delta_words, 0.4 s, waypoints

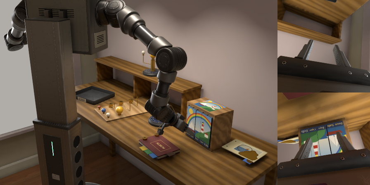R 246 699 1321, 64 66 39, -52 1 85, 70. L -414 463 2052, 48 65 59, -78 0 63, 58. Base. Camera 788, 0 35 94, 100 0 0

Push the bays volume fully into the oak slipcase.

R left 17 up 10 near 11 tipaway 0 open 1 L right 0 B500500500
